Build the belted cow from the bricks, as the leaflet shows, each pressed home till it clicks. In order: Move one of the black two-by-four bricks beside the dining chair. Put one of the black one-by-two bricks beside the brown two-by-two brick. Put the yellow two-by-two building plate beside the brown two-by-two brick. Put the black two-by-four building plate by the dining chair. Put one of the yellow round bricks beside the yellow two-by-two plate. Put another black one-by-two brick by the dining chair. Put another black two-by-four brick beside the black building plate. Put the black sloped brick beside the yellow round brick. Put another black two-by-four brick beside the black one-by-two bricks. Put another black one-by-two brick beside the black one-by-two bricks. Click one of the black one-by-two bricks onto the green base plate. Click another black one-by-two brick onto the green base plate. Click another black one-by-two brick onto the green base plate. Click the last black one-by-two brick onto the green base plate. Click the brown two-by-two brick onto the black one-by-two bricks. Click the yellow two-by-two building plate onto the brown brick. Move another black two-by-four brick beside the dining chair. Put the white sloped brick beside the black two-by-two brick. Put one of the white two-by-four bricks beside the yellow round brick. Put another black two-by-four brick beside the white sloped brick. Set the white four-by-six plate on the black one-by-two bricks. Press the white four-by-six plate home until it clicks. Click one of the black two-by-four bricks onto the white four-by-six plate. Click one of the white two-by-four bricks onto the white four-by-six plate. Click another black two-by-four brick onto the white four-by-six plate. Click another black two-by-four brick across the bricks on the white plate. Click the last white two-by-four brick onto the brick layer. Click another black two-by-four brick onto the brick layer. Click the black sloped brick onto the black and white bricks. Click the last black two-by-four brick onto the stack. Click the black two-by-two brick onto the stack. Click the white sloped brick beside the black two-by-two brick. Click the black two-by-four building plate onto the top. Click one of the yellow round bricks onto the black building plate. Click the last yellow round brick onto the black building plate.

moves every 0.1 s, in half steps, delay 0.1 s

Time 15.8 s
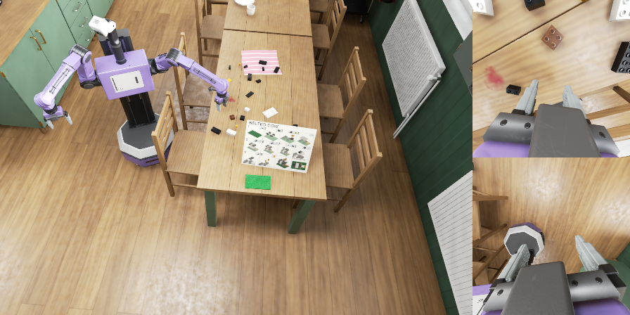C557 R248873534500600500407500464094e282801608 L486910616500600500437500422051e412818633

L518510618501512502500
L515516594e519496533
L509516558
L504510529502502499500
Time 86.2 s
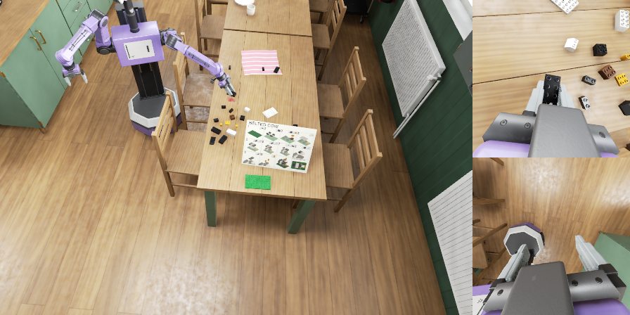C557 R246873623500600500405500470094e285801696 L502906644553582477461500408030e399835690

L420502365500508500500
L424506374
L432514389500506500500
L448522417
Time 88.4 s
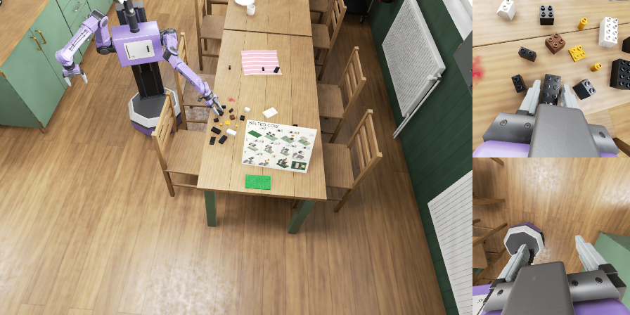C557 R246873623500600500405500470094e284801696 L482919611552582475456500410043e394854682

L505444506500500500508
L521428532499496498500e492458509
L541428562499492498500e494450512
L564450592499488498500e501454514
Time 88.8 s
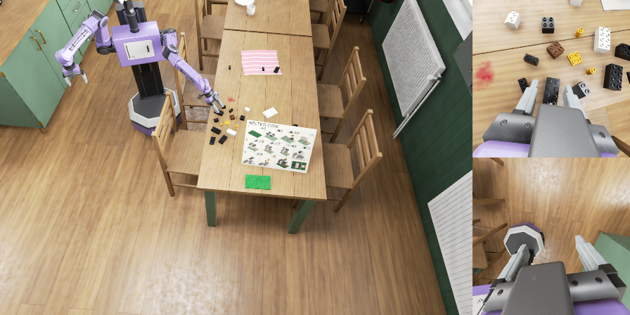C557 R245873623500600500405500470094e285801696 L484910615553581475457500410051e393849683

L578474612499486498500
L586492623499484498500
L587498627498482497500
L587500627499482496500
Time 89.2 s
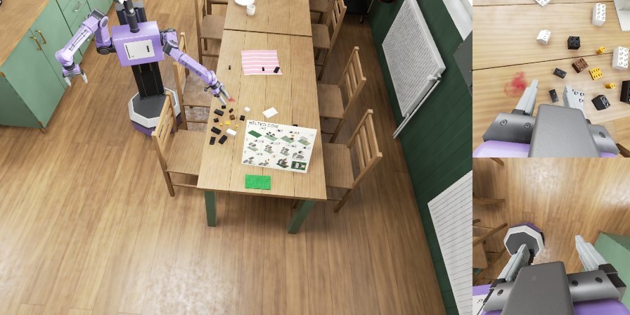C557 R246873623500600500405500470094e284801696 L495907630555581478463500407051e395844685

L585500628500482497500
L587502627500482497500e546482521
L587502627500484497500e552484523
L587502627500484497500e553488525
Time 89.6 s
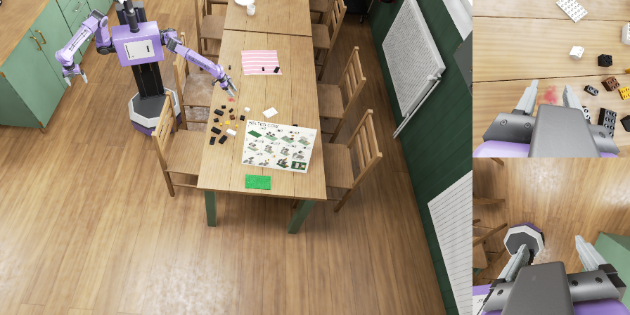C557 R246873623500600500405500470094e284801696 L510907652558580484473500404051e403839689

L587500627499482496500
L587500627499482496500
L587500627499482496500
L585500628500482497500
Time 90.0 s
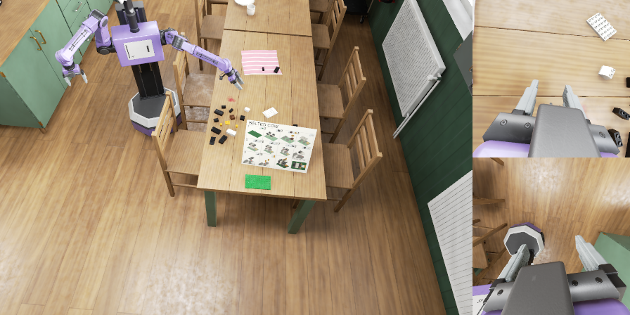C557 R246873623500600500405500470094e284801696 L524907671561578489482500402051e412837694

L585502628500482497500
L587502627500484497500e571510545
L587502627499484496500e572516546
L587500627499484496500
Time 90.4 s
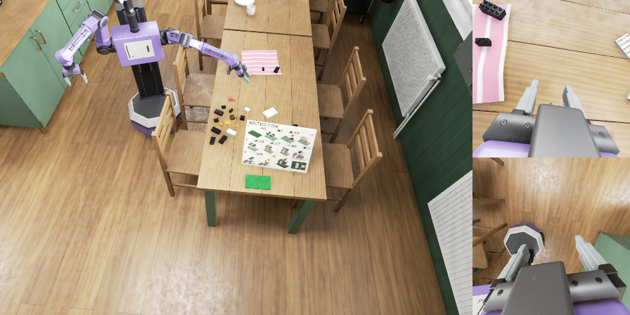C557 R246873623500600500405500470094e284801696 L536907689563578494490500400051e421837699

L585500628499482496500
L585500628500482497500
L585500628500482497500
L585500628500482497500
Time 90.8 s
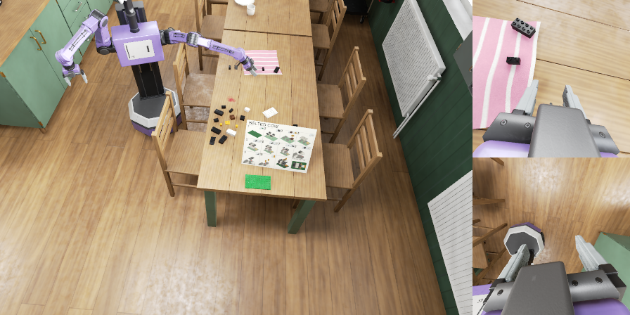C557 R246873623500600500405500470094e284801696 L549908708564577499499500400051e432841707

L583502622499484496500
L573508608499486496500
L556514585500490497500
L535512554500494497500
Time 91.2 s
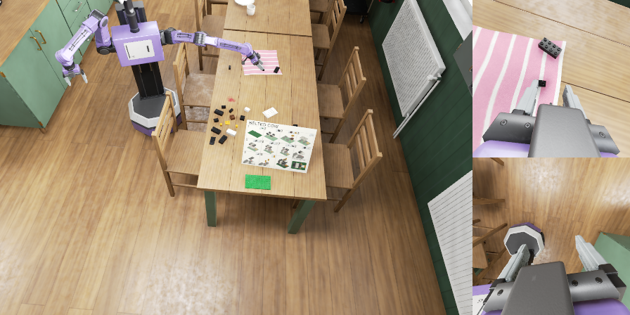C557 R246873623500600500405500470094e284801696 L563909728565576505508500400051e445849721

L517508527
L507502510500498497500
hold
hold
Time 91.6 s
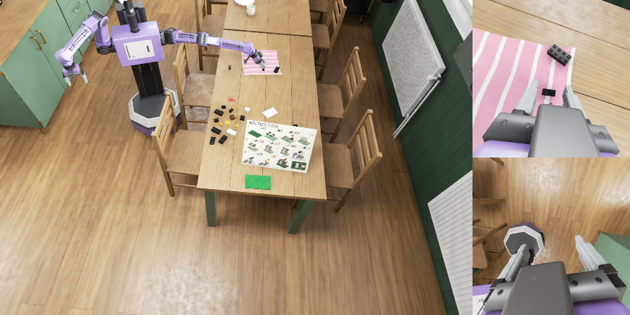C557 R246873623500600500405500470094e284801696 L565910732566575506510500400051e447851723

hold
L499518498500498500495
L499534498
L500550500
L500552500
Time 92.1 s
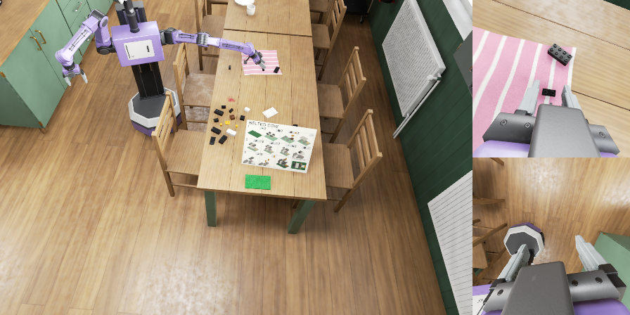C557 R246873623500600500405500470094e284801696 L565912732566575507511500401046e447853723

L501538502
L498522501
hold
hold
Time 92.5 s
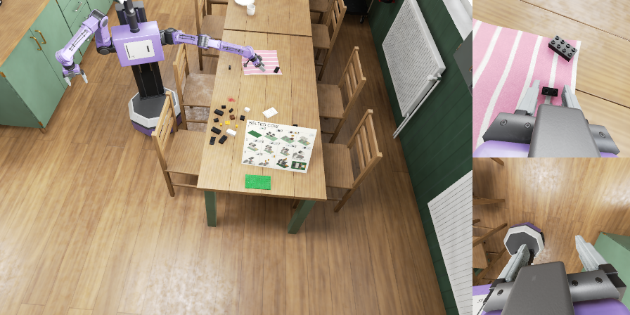C557 R246873623500600500405500470094e284801696 L566918732566575507511500401046e448856723

hold
L500500500500500500460
L500500500500500500460
L500500500500500500460
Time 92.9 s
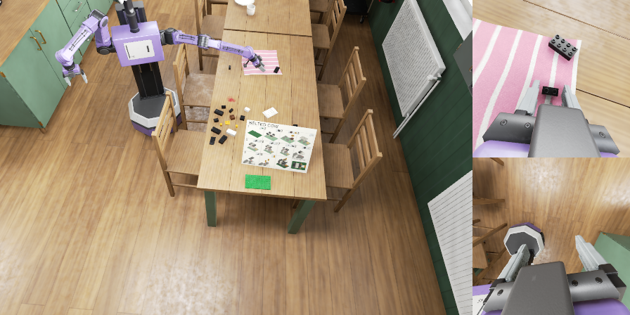C557 R246873623500600500405500470094e284801696 L565919732566575507511500401044e448856723

L500500500500500500490
L500494500500500500490e498504494
L498470497500500500490
L490444487500506500500
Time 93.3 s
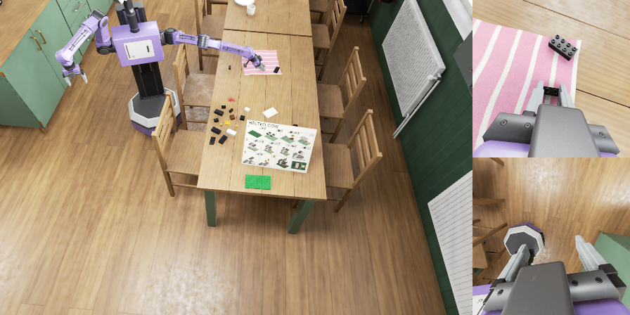C557 R246873623500600500405500470094e284801696 L565919732566575507511500401030e448856723

L469438461500518500500
L443448430500534500500
L422468408500544500500
L412486396500550500500
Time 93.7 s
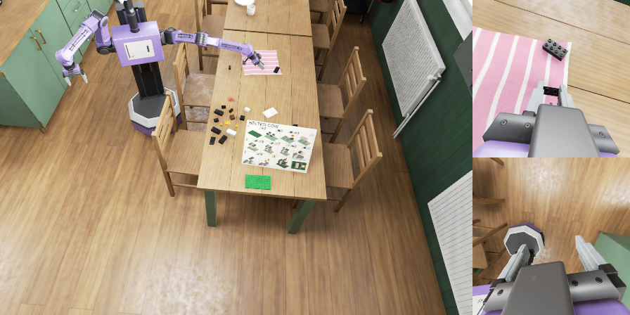C557 R246873623500600500405500470094e285801696 L561910726566575500501500400030e442843719

L410498392501554502500
L409502391501554502500e461416524
L408502389501556502500e467428532
L406502390498554501500e473438537
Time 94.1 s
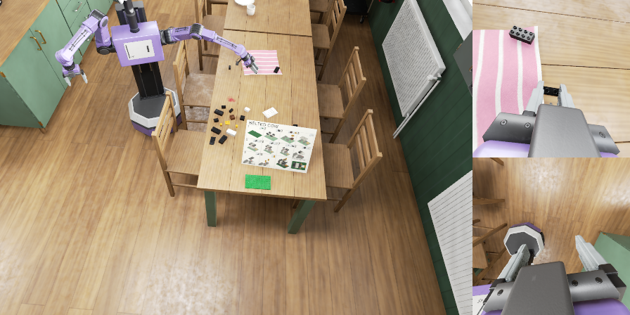C557 R246873623500600500405500470094e285801696 L548909711564575485477500403030e437832721

L406502390498554501500
L404504392498554501500
L404504392500556500500
L404504392500556500500
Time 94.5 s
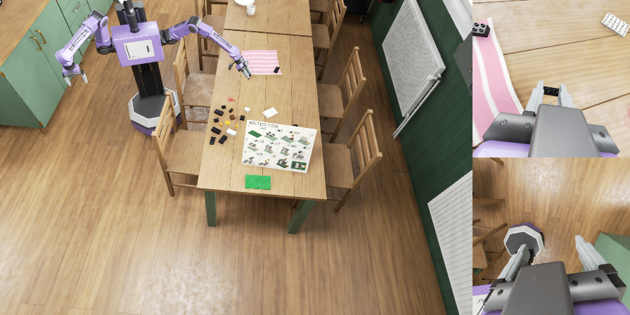C557 R246873623500600500405500470094e285801696 L534910695557575467450500413030e433823727

L404504392500556500500
L406502393500554500500
L404502394500554500500
L404502394498554501500e495496496
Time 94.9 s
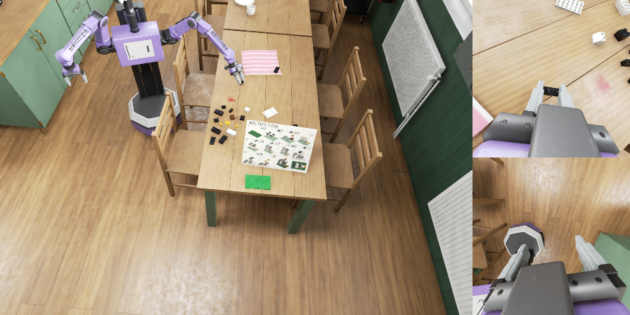C557 R246873623500600500405500470094e285801696 L519910678545575452427501432030e432819732

L402504396500554503500e496500488
L402504396500554503500e497504482
L401502397500554500500e498508481
L402502398500554500500e499510476
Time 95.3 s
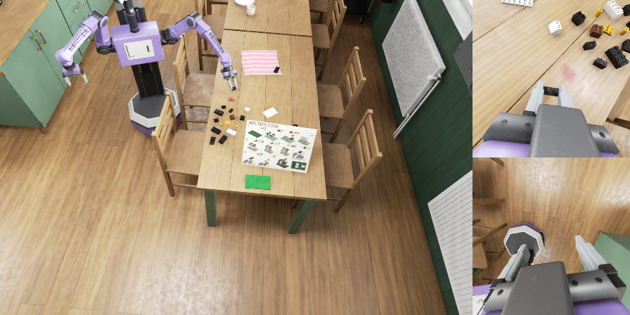C557 R246873623500600500405500470094e285801696 L502911660527575440409500459030e432819730

L400502400500554500500e499514471
L403504400500554500500e499518466
L406506403498552501500e500522460
L412510411498548501500e500524460
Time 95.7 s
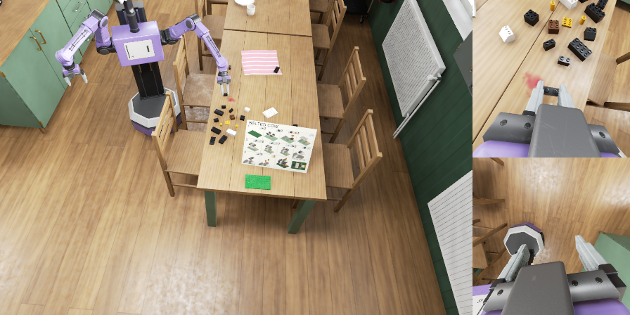C557 R246873623500600500405500470094e285801696 L487911644509575435401500486030e431822725

L430518430498538501500e505526466
L451528451500526500500
L473538473500516500500
L486540488
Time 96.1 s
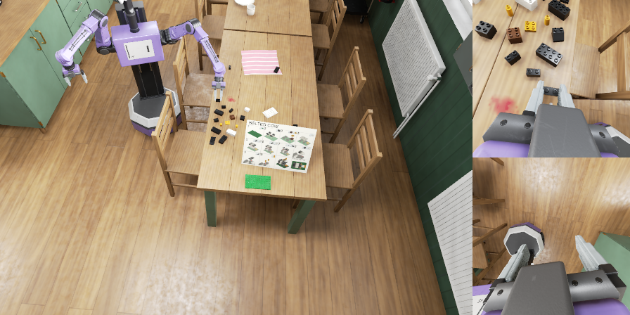C557 R246873623500600500405500470094e285801696 L477914634497575434400500505030e432825721

L494532495
hold
hold
hold
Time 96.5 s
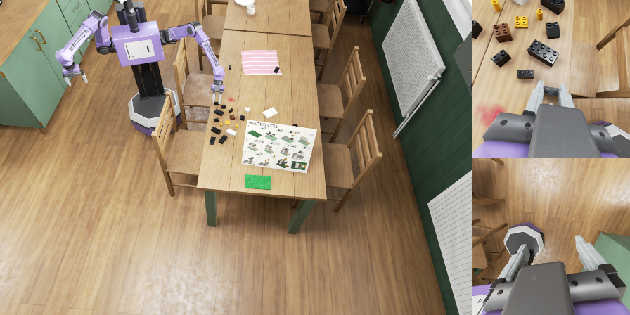C557 R246873623500600500405500470094e285801696 L475919632494575434400500509030e434828719

hold
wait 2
L500504500500500500513
hold
L500502500
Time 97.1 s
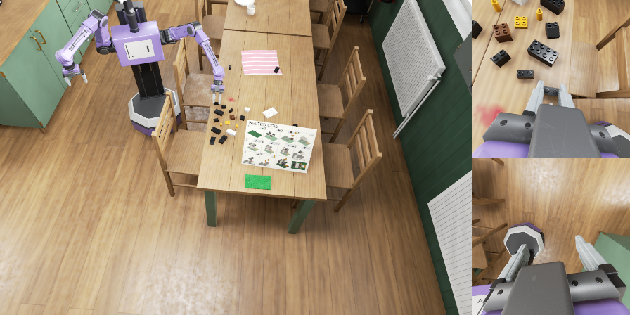C557 R245873623500600500405500470094e285801696 L475919632494575434400500509039e434828719

hold
L501492502
L501470502
L502444506503500500500
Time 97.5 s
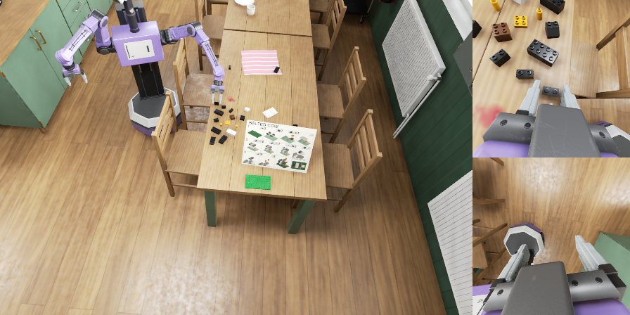C557 R246873623500600500405500470094e285801696 L475919632494575434400500509043e434828719

L507430537509500498500
L513432575516500498500
L523456615523498498500e462444533
L528478639529498499492e467452532
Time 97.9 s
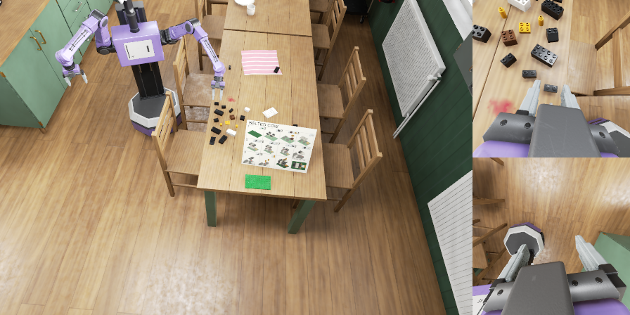C557 R246873623500600500405500470094e285801696 L476910636495577437400500509043e430822722

L532498651532498499500e471460529
L533504655534498499500e475466526
L533508658534496499500e480472523
L532508661534496499500e480476520
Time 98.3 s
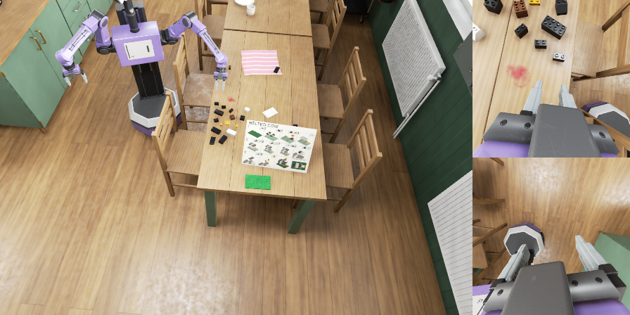C557 R246873623500600500405500470094e285801696 L480908657496586449400500508035e425815727

L532508661533498498500e482482516
L534506659533498498500
L531506659534498499500
L533506658534498499500
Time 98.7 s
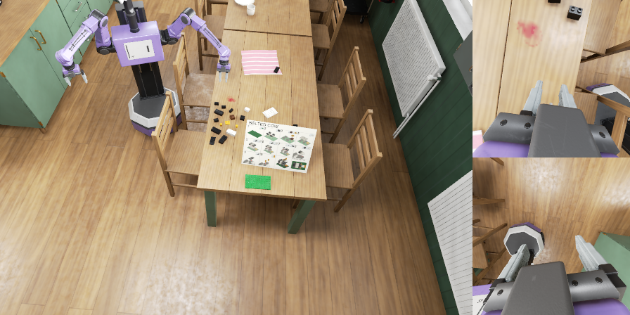C557 R246873623500600500405500470094e284801696 L486909685498594466400500506035e422811731

L531506659534498499500
L532506661534498499500
L532506661534496499500e504502499
L531506656533496498500e509506496
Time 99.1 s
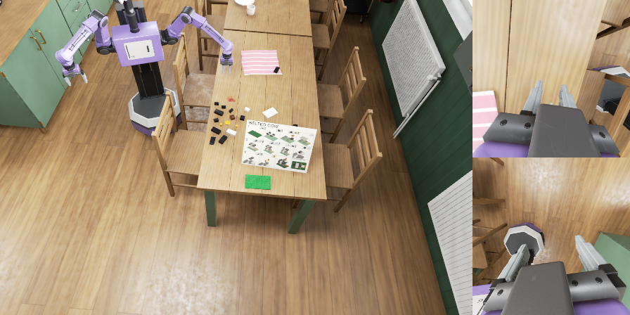C557 R246873623500600500405500470094e284801696 L491910706499598481400500505035e422811733

L526512635529498499500e512510493
L520516607524498499500
L511516569
hold
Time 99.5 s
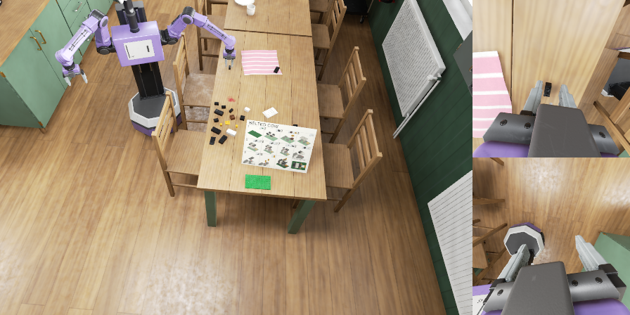C557 R246873623500600500405500470094e284801696 L495911728500600496400500503035e424812732

hold
hold
hold
hold
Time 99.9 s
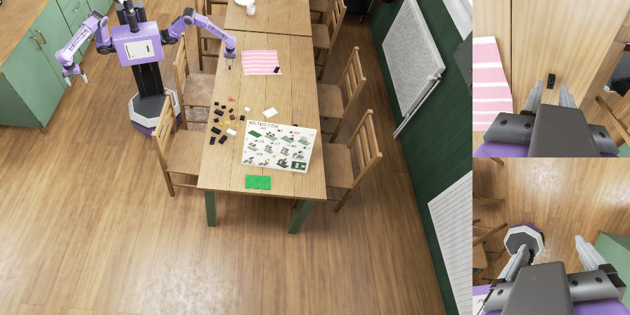C557 R246873623500600500405500470094e284801696 L496912732500600500400500503035e425813732

L501518502500500500495
L500536503
L500550503
L501552502
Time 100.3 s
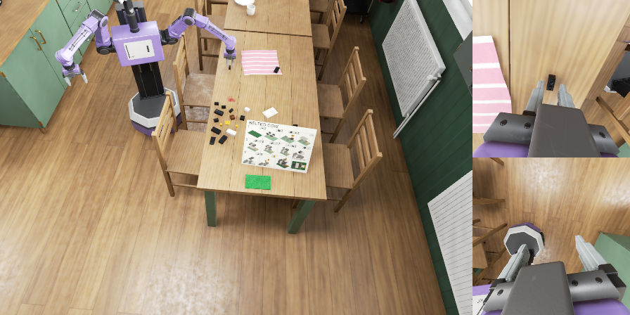C557 R245873623500600500405500470094e285801696 L496915732500600500400500503030e426814732

L501538502
hold
hold
hold
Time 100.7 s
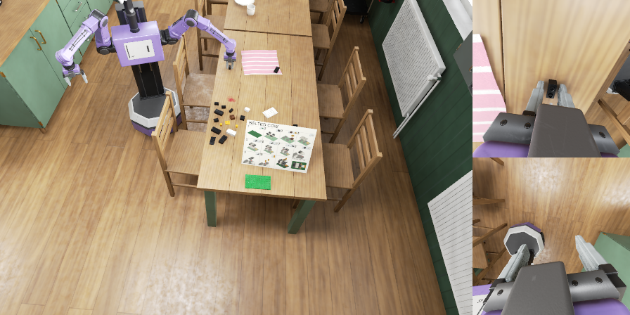C557 R246873623500600500405500470094e284801696 L496921733500600500400500503030e429816732

hold
L500500500500500500470
hold
hold
hold
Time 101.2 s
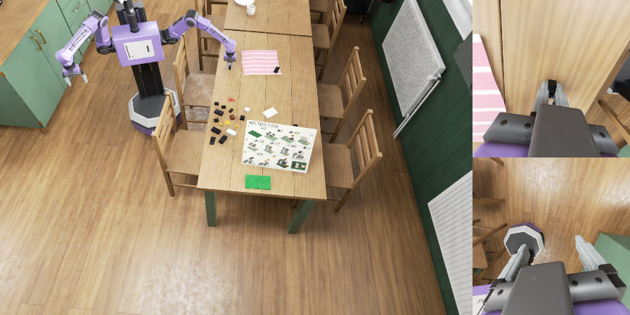C557 R246873623500600500405500470094e285801696 L496921733500600500400500503014e429816732

L500486500
L501462502
L517442512500496500500
L542432533500492500500
L571440555500486500500
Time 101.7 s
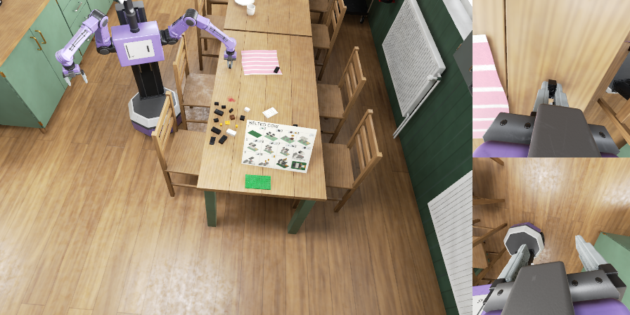C557 R246873623500600500405500470094e285801696 L497917733500600500400500503014e427815732

L592456571500482500500
L604472580500480500500e563552538
L606478583502480499500
L600482578502480499500
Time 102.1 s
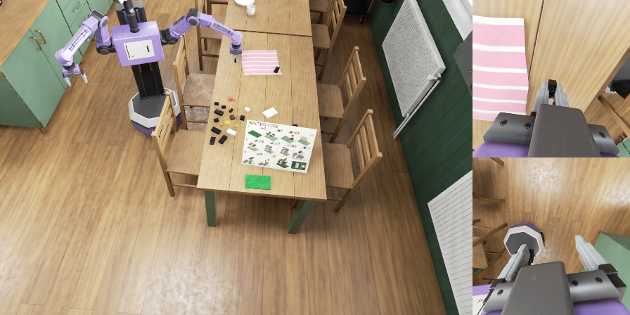C557 R246873623500600500405500470094e284801696 L509909742499600500400499494014e433818738

L587486567502482499500
L564492552
L538496531
hold
